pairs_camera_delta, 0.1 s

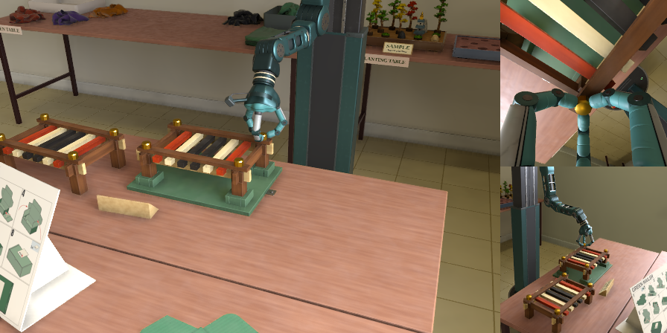R 35 -80 1425, 1 88 47, 30 -45 84, 21, tips 0 -19 135, 16 9 136, -17 10 136. Base. Camera 1466, 0 -88 -47

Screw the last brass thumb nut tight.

position x=+0 y=+0 z=-1 rotation rx=+0.2 ry=+4.4 rz=+2.9 grip=-15 thumb thumb_x=+0 thumb_y=+4 thumb_z=-2 index index_x=-5 index_y=-4 index_z=-3 middle middle_x=+6 middle_y=-5 middle_z=-4 | base forward=+0 left=+0 turn_left=+0.0
